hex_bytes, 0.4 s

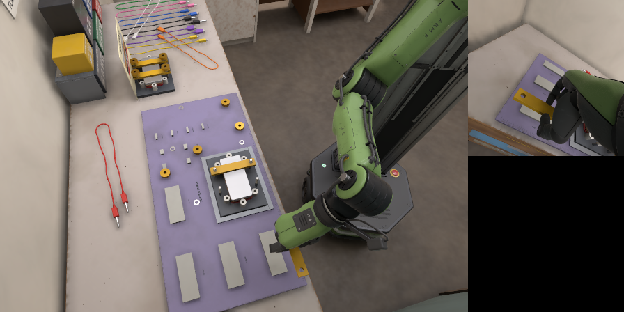R 130 636 146, 5 100 -5, -98 4 -22, 9, tips 17 30 107, 18 63 108, 7 45 62, -10 43 56. Base. Camera 728, 0 86 51, 100 -1 0

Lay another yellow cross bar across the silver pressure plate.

6278CE7E380E840B82FFF800800800800800800800800800800800800800800800
